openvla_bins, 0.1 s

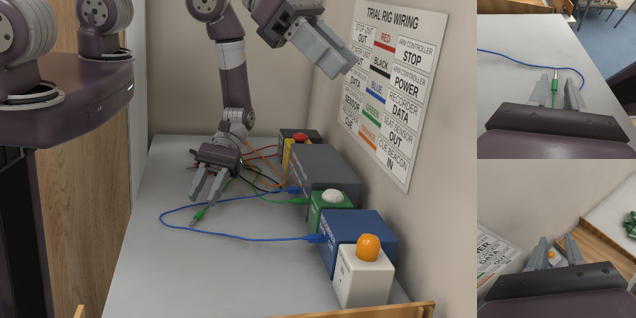R 130 -123 568, 66 73 -17, -52 29 -80, 34. L -76 80 942, -35 80 -49, -93 -20 32, 34. Base. Camera 483, 6 -92 -38

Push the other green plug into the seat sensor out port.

128 128 128 128 128 128 92 127 132 128 128 127 127 92 128 128 128
